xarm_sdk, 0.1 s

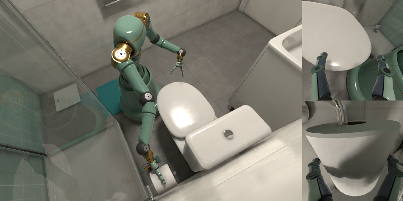R 465 -652 706, 68 -49 -55, -38 40 -83, 83, tips 0 -60 90, 0 60 90. L 351 76 553, 4 -88 -48, -94 -20 29, 83, tips 0 50 96, 0 -49 97. Camera 511 -661 1544, -25 41 -88, 94 33 -11
right.set_servo_cartesian([465.1, -652.2, 705.9, -123.3, 4.7, -128.9])
right.set_gripper_position(850)
right.move_thumb(0.0, -60.1, 90.0)
right.move_index(0.0, 60.3, 89.8)
left.set_servo_cartesian([351.4, 76.5, 552.9, 148.7, -56.1, -51.4])
left.set_gripper_position(850)
left.move_thumb(0.0, 49.7, 96.4)
left.move_index(0.0, -49.4, 96.7)

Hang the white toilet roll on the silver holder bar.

right.set_servo_cartesian([464.0, -651.1, 706.4, -123.3, 4.7, -128.9])
right.move_thumb(0.0, -62.1, 88.0)
right.move_index(0.0, 62.3, 88.8)
left.set_servo_cartesian([351.4, 76.6, 552.9, 148.7, -56.2, -51.4])
